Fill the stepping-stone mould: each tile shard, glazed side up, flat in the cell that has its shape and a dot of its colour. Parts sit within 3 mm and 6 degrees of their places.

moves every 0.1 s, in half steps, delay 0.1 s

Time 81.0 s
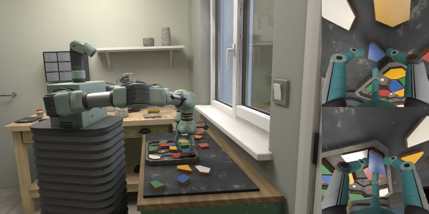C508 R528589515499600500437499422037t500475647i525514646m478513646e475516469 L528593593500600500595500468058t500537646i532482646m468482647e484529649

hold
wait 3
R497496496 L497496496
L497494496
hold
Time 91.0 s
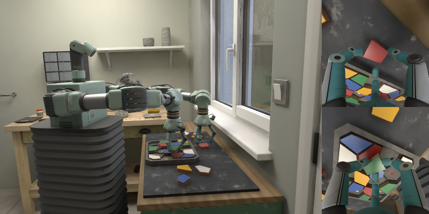C508 R512586520500600500400500509035t500475646i522513646m477514646e473517462 L555592562500600500593500464065t500541647i535480646m465480647e499528606

R510500545500548498500 L498498498
R504500526502558498500
R500498512500572498500
R498498502502586500500
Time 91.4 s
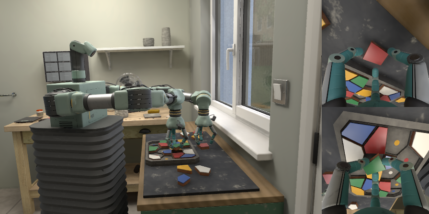C508 R515586530500600500408500538035t500475646i522513646m477513646e476519471 L555593562500600500593500463065t500541647i535480646m465480647e499528605

R498496498500592500500
R498502498500584500500
R498510498500564500500
R498512498500540500500
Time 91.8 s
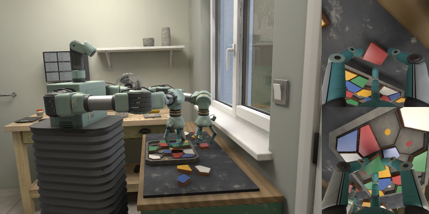C508 R515587530500600500437500578035t500475646i522513646m477513646e476522472 L555593562500600500593500463065t500541647i535480646m465480647e499528605

R498508498500520500500
hold
hold
hold
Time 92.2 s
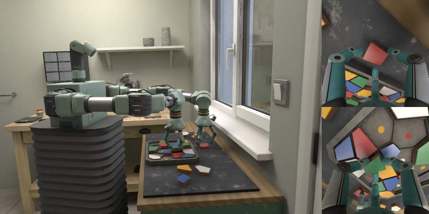C508 R515589530500600500452500588035t500475646i522513646m477513646e476524472 L555593562500600500593500463065t500541647i535480646m465480647e499528605

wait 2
R495496497 L495496497
hold
R495496495 L493496495
hold
Ri489492495m513492494 L496496499
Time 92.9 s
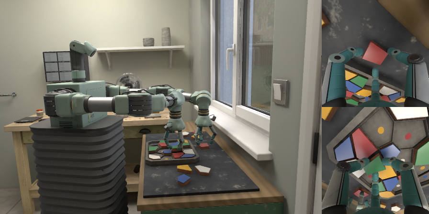C508 R515589530500600500452500588035t500475646i522513646m477513646e476524471 L555593562500600500593500463065t500541647i535480646m465480647e499528605

hold
hold
R496504499 L496506499
R496510499500498500500 L496518499
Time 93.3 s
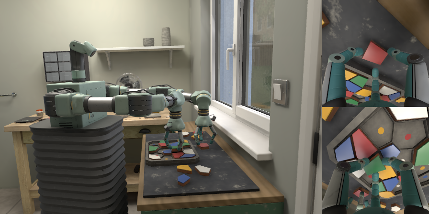C508 R515589530500600500452500588035t500475646i522513646m477513646e476524471 L555593562500600500593500463065t500541647i535480646m465480647e499528605

R496512499 L496524499
R498510500 L496522499
R498506500
L496504499
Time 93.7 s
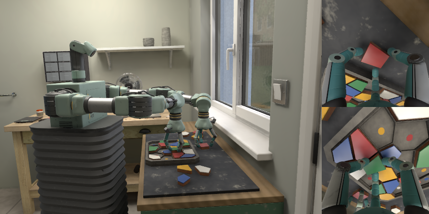C508 R515591530500600500451500587035t500475646i522513646m477513646e476525471 L555597562500600500593500463065t500541647i535480646m465480647e499530604

hold
hold
R498496498t500506498i494496498m506496498 L496498501t500495500i496502500m504502500
Rt500501500i499500500m501500500 L496500501
R498494498t500498500i501501500m499501500 Lt500495500m504502500
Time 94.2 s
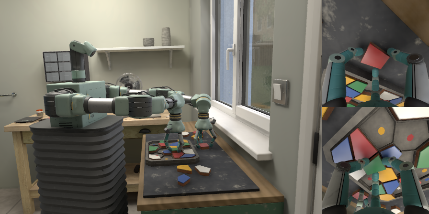C508 R515591530500600500451500587036t500475647i523513646m477514646e476526471 L555598562500600500593500463062t500539647i534481646m466480647e499531604

Rt500497500i502501500m498501500 Lt500495500i496502500m504503500
Ri502501500m498501500 Lt500495500i496502500m504503500
Lt500501500m500501500
Rt500498500m499500500 Lt500497499i497502499m504503499
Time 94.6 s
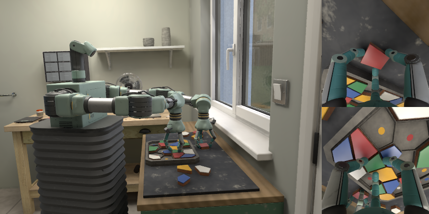C508 R515591530500600500451500587042t500472647i525514646m475515646e476525471 L555598562500600500593500463055t500535647i531482647m469482647e499531605

Lt500492498i492505498m510506497
R498494498t500492500i507504500m493503500 L496494499t500487497i487508496m515508495
R498486498t500491500i508505500m492504500 L496486499i487508496m515508495
R501478492500498500500 L493470497m514509495
R507478479500494500500i504502500 L491452495
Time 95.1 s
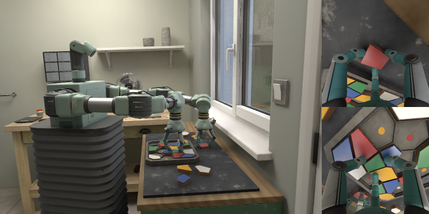C508 R515590530500600500451500587053t500465647i530517647m470517646e476525471 L555598562500600500593500463052t500533647i529483646m470482646e499531605

R519484458500490500500 L482440489t500489496
R534490434500488500500 L473438482500498498500
R548494413500486500500 L459450472
R558496397502486500500 L445470463
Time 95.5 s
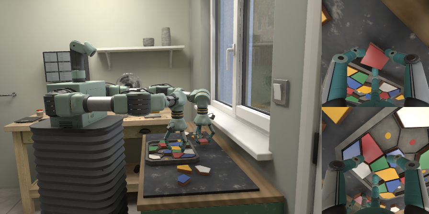C508 R518588524500600500447500585061t500462647i533519647m467519646e475523468 L553589560500600500593500463052t500533646i529483646m470482646e499526606

R562498388500486498500 L436486454e498506502
R564498384500486498500 L429494451e500516500
R562500386500486498500 L429496449500498502500e501514492
R561504390500486500500 L429498451
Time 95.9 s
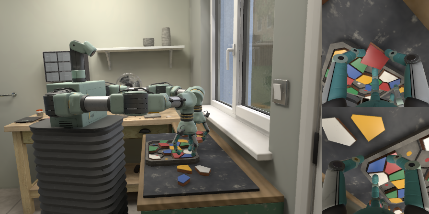C508 R528587506500600500441500580061t500462647i533519647m467519646e473521462 L544586554501600500593499464052t500533646i529483646m470482646e499525609

R555510402500486500500 L436498454
R548516413500486498500 L445500461498498500500
R535522433500488498500 L457506471i487507496m513510495
R524524451500490498500 L468512479
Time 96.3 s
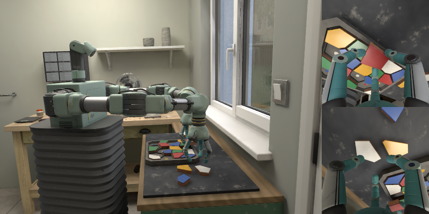C508 R538589489500600500434499575061t500462647i533519647m467519646e473522461 L533586546500600500594500465052t500533646i529483646m470482646e499526608

R513518471498492500500 L480512487
hold
L494502499
R496498501500500498500
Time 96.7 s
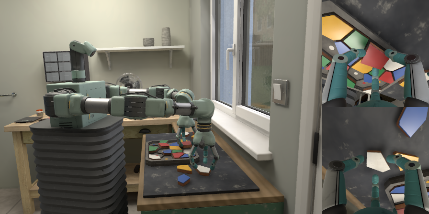C508 R542593482499600500430500572061t500462647i533519647m467519646e474525463 L529588543500600500594500466052t500534646i529483646m470482646e499528607

R494498501
hold
hold
hold
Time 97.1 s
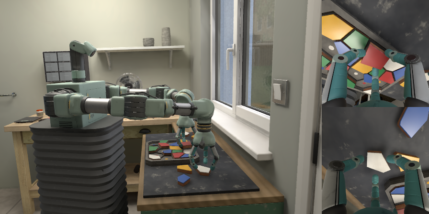C508 R542593482500600500430500572061t500462647i533519647m467519646e474525463 L529589543500600500594500465052t500534646i529483646m470482646e499529607

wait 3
R494496501
L498496502
hold
R496496501
hold
hold
R496506501 L498504500
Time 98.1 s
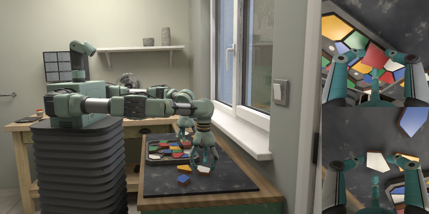C508 R542593482500600500430500572061t500462647i533519647m467519646e474525463 L529589543500600500594500465052t500534646i529483646m470482646e499529608

R496516501 L496508501
R494522501 L496512501
R496520501 L496510501
R496512501 L498506500
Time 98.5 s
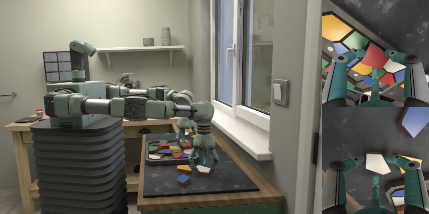C508 R542596482500600500430500572061t500462647i533519647m467519646e474527463 L529590543500600500594500465052t500534646i529483646m470482646e499530608

hold
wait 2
Rt500504500i496498500m503498500 Lt500492498i491506497m510508497
R494498501t500505500m504498500 Lt500497499i497502499m503503499
Rt500505500i496498500 L498494500t500501500i501500500m499500500
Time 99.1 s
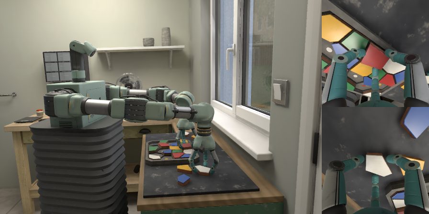C508 R542597482500600500430500572060t500462647i533519647m467519646e474528463 L529591543500600500594500465052t500534646i529483646m470482646e499530608

Rt500505500i496498500m504498500 Lt500502500i502499500m498499500
R496498499t500505500i496498500m504498500 Lt500503500i502498500m498498500
Rt500500499i500499500m504498500 Lt500502500
Rt500503499i496497499m503498499 Li502499500m499499500
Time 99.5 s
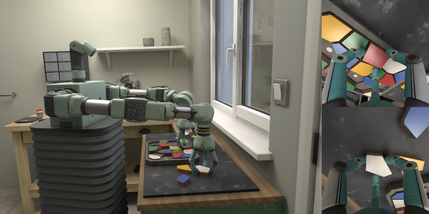C508 R542597482500600500430500572051t500468647i529517647m471517647e474528463 L529591543500600500594500465057t500536646i531482646m468481647e499530608

Rt500507498i491494497m508495498 Lt500501500
R496494501t500512496i485492494m512493495 L496494501t500506500i506497500m495498500
R494486503t500512496i485492494m513493495 L496486501502502500500
R495470505500496500500 L499478506
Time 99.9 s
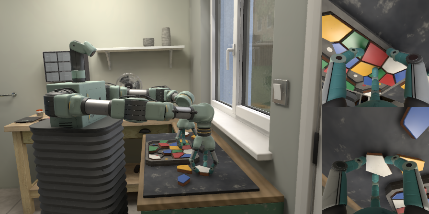C508 R542598482500600500430500572048t500469646i528517646m472516646e474528463 L529591543500600500594500465062t500539646i533481646m466480647e499530608

R491452510500490500500i486491495 L502476514500502500500
R487442520500480500500 L507482531500502500500
R482440539500468500500 L512490549500504500500
R474454563500458500500 L517494566500504500500
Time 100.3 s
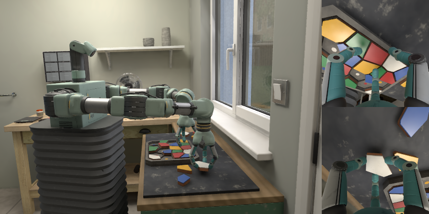C508 R541592484500600500427500568047t500469646i528517646m472515646e474524463 L530588545500600500593500464070t500543646i537478646m463479647e499528609

R467470585500452500500 L521496578500504500500
R460486600500450500500 L524496583500504500500
R457494607500450500500 L526496585500506500500
R456498611500450500500 L526498585
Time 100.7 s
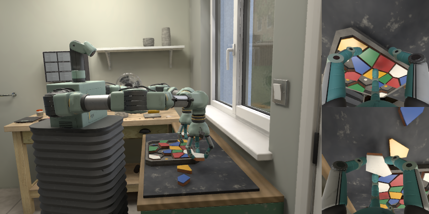C508 R537586496500600500412500547047t500469646i528517646m472515646e474519464 L533587557500600500592500462070t500543646i537478646m462479647e497527618

R456498611500452502500 L524498585500504500500
R456496613500452502500 L524498585500504500500
R456496613502450500500 L524496585500504500500
R456496613502450500500i486490495m513495496 L526496585500504500500
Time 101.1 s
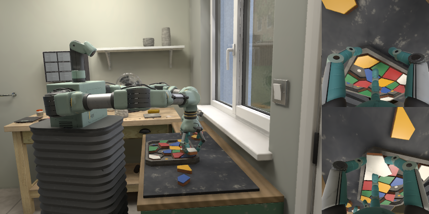C508 R531586515500600499402500520047t500469646i528517646m472515646e476518471 L538587572500600500591500459070t500543646i537478646m462479647e495526627

R456496611502450500500 L524496583500504500500
R458496610500452500500 L524496583502504500500
R458496610500450500500 L524496583502504498500
R458498610500450500500 L526496583502506498500
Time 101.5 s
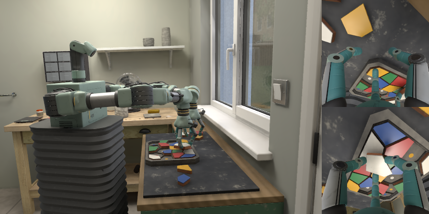C508 R524586535500600500400500491048t500469646i529516646m473516646e477517482 L543587586500600500590500457070t500543646i537478646m462479647e492525635

R455498609502450500500 L524496583
R455498609502450500500e496508586 L524496583500504500500
R459496604502452500500e495510590 L524498583500504500500
R461496596500452500500e490512587 L524498583500504500500
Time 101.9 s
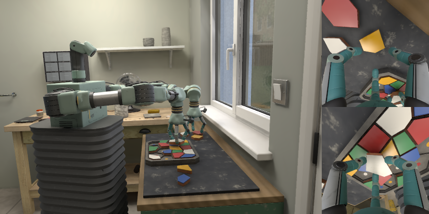C508 R518586554500600500407500462048t500469646i529516646m473516646e478517495 L548587600500600500589500455070t500543646i537478646m462479647e489524640

R467496583500452500500e487504579 L526496583500504500500
R472498565500450500500e487504565 L524498583500504500500
R481498546502450500500 L523502579500504500500
R486498527502442500500 L520508572502504498500
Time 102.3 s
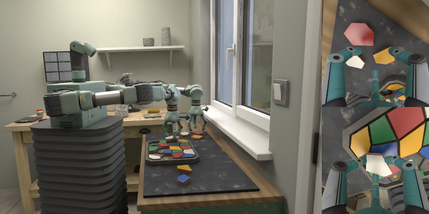C508 R512586569500600500422500438048t500469646i529516646m473516646e476518508 L553588615500600500588500453070t500543646i537478646m462479647e488524642

R491500510502428500500 L516518562502506498500
R494502501500426500500 L512522549
R496508499500440500500 L508522535500504500500
R496510499500462500500 L503516520
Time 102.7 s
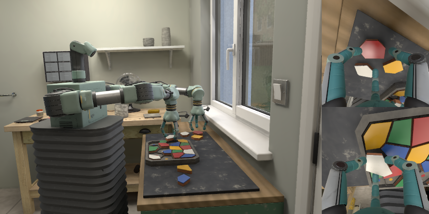C508 R511587572500600500451500413048t500469646i529516646m473516646e476517512 L557590626500600500587500450070t500543646i538478646m462479647e488525643

hold
R497502496500492498500
L496498499
hold
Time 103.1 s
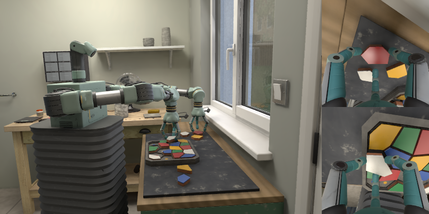C508 R511588573500600500466500406048t500469646i529516646m473516646e476518512 L558593629500600499586500449070t500543646i538478646m462479647e488526642

hold
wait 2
L495496497
R497496496 L495494495
hold
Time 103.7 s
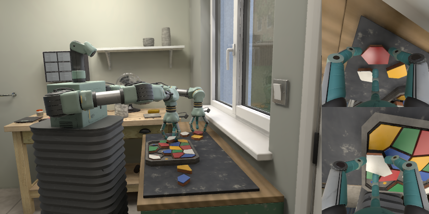C508 R511589572500600500466500406048t500469646i529516646m473516646e476518512 L558593629500600500586500449070t500543646i538478646m462479647e488526642

Rt500510497i485492494m513494495
hold
hold
R495502497500502500500 L495508497
R496508499 L495518497
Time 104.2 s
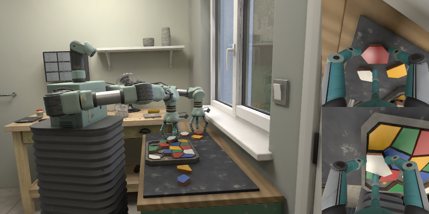C508 R511588572500600500466500406047t500469646i528517646m473516646e476518512 L558593629500600500586500449070t500543646i538478646m462479647e488526642

R496512499 L495524497
R498512498500502500500 L498520498
L498510498
hold
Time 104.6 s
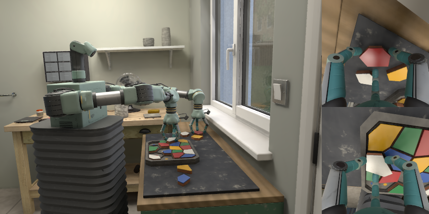C508 R511591572500600500465500406047t500469646i529517646m473516646e476519512 L558597629500600500586500449070t500543646i538478646m462479647e488528641

L496498499
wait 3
Rt500505499i492496498m506497498 L496498499t500495500i496502500m504502500
R496494499t500501500i499500500m501500500 L495500497
Rt500499500i501501500m499501500 Lt500495500i496503500m504502500
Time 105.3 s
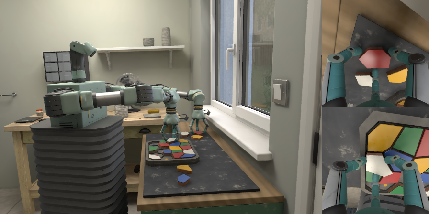C508 R511591572500600500465500406048t500469646i529517646m473516646e476520512 L558598629500600500586500449069t500542646i537478646m463479647e488529641

Rt500497500i502501500m498501500 Lt500495500i496503500m504502500
L496496499t500495500i496503500m504503500
Lt500499500i499500500m501500500
Rt500498500m498501500 Lt500496499i495503499m506504499
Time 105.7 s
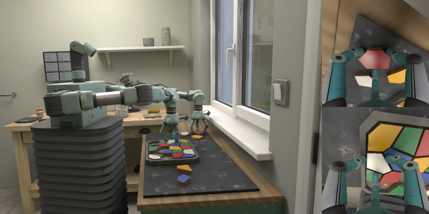C508 R511591572500600500465500406053t500466646i531518647m471517646e476519512 L558598629500600500586500449060t500537647i533481647m467480647e488529641

Lt500492498i489506497m511507497
R497494496 L496492499t500489497i485509496m515509495
R497484496 L495484497t500489497i486508496
R498478488 L493470493
R498478478500502500500 L488452490502498500500
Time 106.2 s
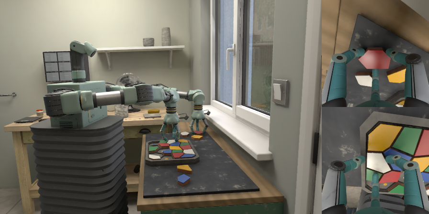C508 R511590572500600500465500406055t500464646i531518647m469518646e476519512 L558597629500600500586500449057t500536646i532482646m468481646e488529641

R499484456 L480440477502494500500
R501490431500504500500 L468438457502490500500
R503494408500504500500 L454450433500486500500
R507496393500506500500 L440468411500484500500
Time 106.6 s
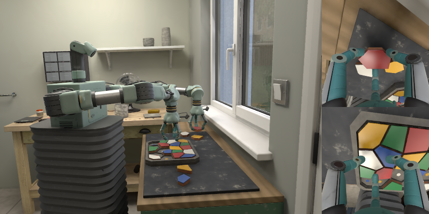C508 R512588565500600500464500407056t500464646i531518647m469518646e477517506 L555588624500600500588500453057t500536646i532482646m468481646e487524644

R507498385500506500500 L430484396500484500500
R507498381500506500500 L422494387500482500500e499514504
R505498382 L422498385498482500500
R505498382500504500500 L422496383498482500500
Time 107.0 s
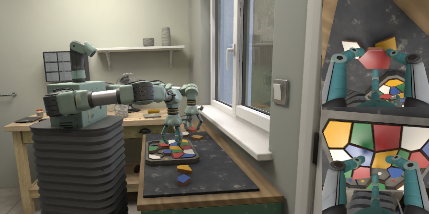C508 R513588546500600500461500408056t500464646i531518647m469518646e478515488 L544586607501600501592500461057t500536646i532482646m468481646e485523647

R505496382500504500500e488506403 L422496383498484500500
R507496381500506500500e482504404 L419496382500484502500
R507498381 L419496382500484502500
R507498381500506500500 L419498382500482502500
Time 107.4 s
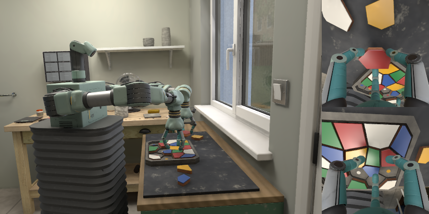C508 R514587526500600500458500409056t500464646i531518647m469518646e475515470 L530586588500600500596500471057t500536646i532482646m468481646e487525645

R507498381 L422498383500482500500
R507496381500506500500 L422496383498482500500
R507498381 L422496383498484500500
R507498381500504500500 L422496383500484500500
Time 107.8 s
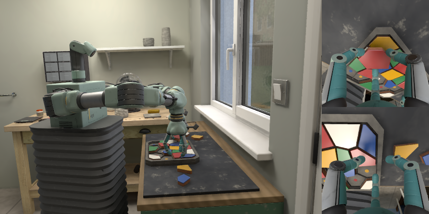C508 R516587506500600500455500411056t500464646i531518647m469518646e470514455 L517586568500600500598500480057t500536646i532482646m468481646e491527635

R507498381500504500500 L420498384500484500500
R507496381500506500500 L422498383500484500500
R505500384 L422496385498482500500
R506504388498506500500 L425496389498482500500e519526393
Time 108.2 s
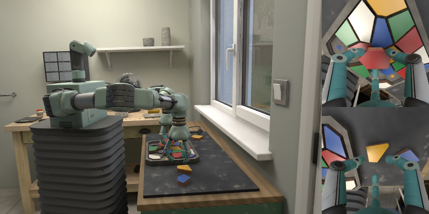C508 R517588486500600500453500412056t500464646i531518647m469518646e464513443 L504586549500600500599500490057t500536646i532482646m468481646e496530621

R505510398 L431498400500482500500e513526396
R504518412500506500500 L439500413500484500500
R503522433 L452506433500486500500i486506496
R500524453500504500500 L466512453498488500500
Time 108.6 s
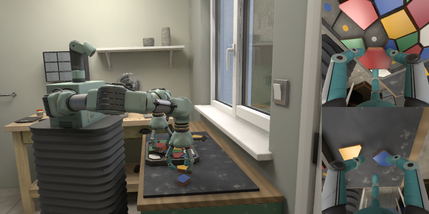C508 R518590469500600500450500413056t500464646i531518647m469518646e458514435 L493586532500600501600500500057t500536646i532482646m468481646e499534603

R501516471 L479512473498490500500
L490508488
R498502498
hold
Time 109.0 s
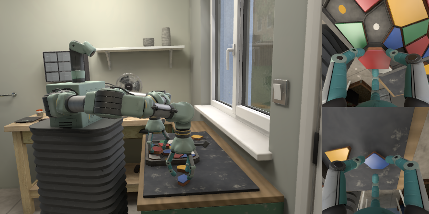C508 R518593464500600500449500414056t500464646i531518647m469518646e456517433 L489589527500600500600500505057t500536646i532482646m468481646e499537596

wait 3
R498496502
R499496504 L499496504
R501494506 L499498506
L499498506
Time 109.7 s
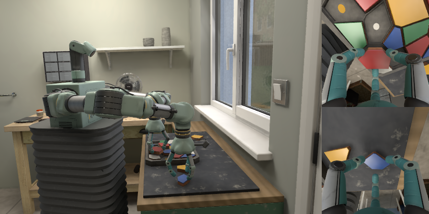C508 R518593464500600500449500414056t500464646i531518647m469518646e456517433 L489589527500600500600500505057t500536646i532482646m468481646e499537596

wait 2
L498496502
hold
R496498503
R496504503 L498500502
R496514503 L498506502
